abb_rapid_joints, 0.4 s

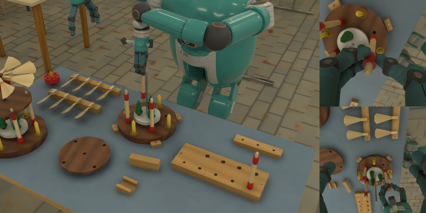R joints 116 82 -67 92 -68 109 39, 471 -310 1140, -1 4 -100, -100 -5 1, 115, tips 0 -67 146, 12 65 146, -12 65 147. L joints 113 22 -70 93 -87 95 -66, 397 -98 974, 5 2 -100, -95 -32 -5, 7, tips 0 12 144, 12 -11 145, -12 -15 146. Torso joints 440. Base. Camera 1420 624 1709, -68 -43 -59, -53 85 0
T_ROB_R: MoveAbsJ [115.5,82.2,-66.7,92.3,-68.3,109.1,39.0], vmax, fine, tool0;
T_ROB_R: g_MoveTo 114.6;
T_ROB_R: Set_thumb [0.0,-66.7,145.8];
T_ROB_R: Set_index [11.5,65.1,146.4];
T_ROB_R: Set_middle [-11.5,64.9,146.6];
T_ROB_L: MoveAbsJ [113.0,22.4,-70.0,93.3,-87.2,94.9,-66.5], vmax, fine, tool0;
T_ROB_L: g_MoveTo 7.3;
T_ROB_L: Set_thumb [0.0,11.6,144.4];
T_ROB_L: Set_index [11.5,-10.7,145.5];
T_ROB_L: Set_middle [-11.5,-14.9,146.0];
Set_torso [440.4];
Set_base [0.0,0.0,0.0];

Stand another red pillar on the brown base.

T_ROB_R: g_MoveTo 115.6;
T_ROB_R: Set_thumb [0.0,-67.6,146.1];
T_ROB_R: Set_index [11.5,65.5,146.3];
T_ROB_R: Set_middle [-11.5,65.0,146.2];
T_ROB_L: MoveAbsJ [111.2,22.2,-71.4,93.5,-89.4,93.1,-67.3], vmax, fine, tool0;
T_ROB_L: g_MoveTo 0.0;
T_ROB_L: Set_thumb [0.0,1.9,140.6];
T_ROB_L: Set_index [11.5,-5.8,143.8];
T_ROB_L: Set_middle [-11.5,-4.9,142.0];
Set_base [0.2,0.0,0.0];
